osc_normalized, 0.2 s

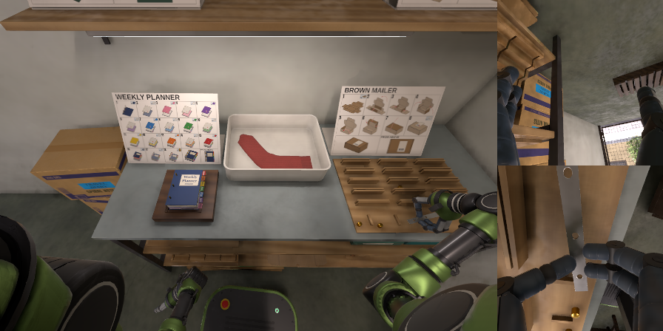R 442 -570 840, 0 0 -100, -94 -34 0, 7, tips 0 -13 129, 12 11 131, -12 11 131. L 159 365 461, 9 49 -87, -89 43 16, 126, tips 0 75 145, 12 -74 147, -12 -74 147. Base. Head 6 53. Camera 106 6 1522, 60 6 -80, 10 -100 0

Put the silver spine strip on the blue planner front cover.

[0.003, 0.078, 0.092, 0.001, 0.001, 0.029, 1.00, 0.000, 0.000, 0.000, 0.000, 0.000, 0.000, 0.000, 0.000, 0.000, 0.000, 0.000, 0.000, 0.000, 0.000, 0.000, -1.00, 0.000, 0.000, 0.000, 0.000, 0.000, 0.000, 0.000, 0.000, 0.000, 0.000, 0.000, 0.000, 0.000, 0.000]
